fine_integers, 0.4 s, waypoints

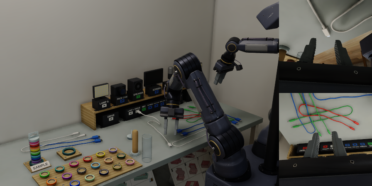R 426 -173 1035, 34 0 -94, -1 100 0, 25. L 383 205 861, -30 35 -88, -76 -65 0, 37. Base. Camera -702 1240 1593, 74 -58 -34, -61 -79 0
42608,-17317,103531,-113,27975,44,2468,38341,20485,86120,-26040,12039,6452,3692,0,0,0

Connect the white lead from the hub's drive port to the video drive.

40670,-19996,104768,14,28245,49,2468,38308,20426,85750,-26266,11618,6507,3692,2,2,0
